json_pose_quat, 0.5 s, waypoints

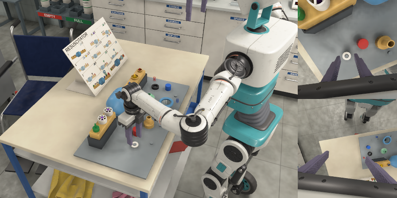R 426 -111 384, 0 0 -100, 0 100 0, 128. L 307 512 57, 0 0 -100, 1 -100 0, 48. Base. Camera -293 1119 984, 50 -59 -64, -77 -64 -1
{"right": {"position": [0.426, -0.111, 0.384], "rotation": [0.001, 0.001, 1.000, 0.001], "gripper": 0.128}, "left": {"position": [0.307, 0.512, 0.057], "rotation": [0.001, 1.000, 0.007, 0.002], "gripper": 0.048}, "base": [0.000, 0.000, 0.000]}

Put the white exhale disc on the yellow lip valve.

{"right": {"position": [0.426, -0.111, 0.383]}, "left": {"position": [0.305, 0.514, 0.030], "rotation": [0.000, 1.000, 0.007, 0.000]}}
